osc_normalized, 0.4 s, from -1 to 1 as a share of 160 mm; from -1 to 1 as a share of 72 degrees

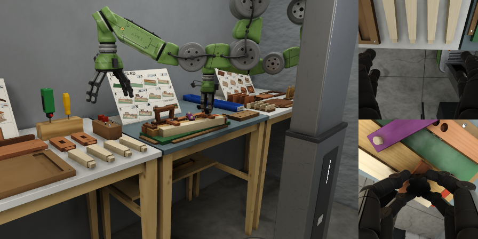R 449 -45 97, 0 0 -100, 51 -86 0, 21, tips 19 -19 146, 18 18 146, -18 11 146, -18 -11 146. L 408 529 244, 0 0 -100, 0 -100 0, 126, tips 18 74 147, 18 -74 147, -18 -74 147, -18 74 147. Base. Camera -467 1020 436, 70 -66 -27, -69 -73 1

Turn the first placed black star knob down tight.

[-0.002, 0.000, 0.002, -0.001, 0.002, -0.250, 0.93, -0.005, 0.019, -0.009, 0.000, -0.025, -0.009, 0.000, -0.027, -0.017, 0.000, 0.025, -0.018, 0.000, 0.000, 0.000, 0.000, 0.000, 0.000, -1.00, 0.000, 0.000, 0.000, 0.000, 0.000, 0.000, 0.000, 0.000, 0.000, 0.000, 0.000, 0.000, 0.000, 0.000, 0.000]
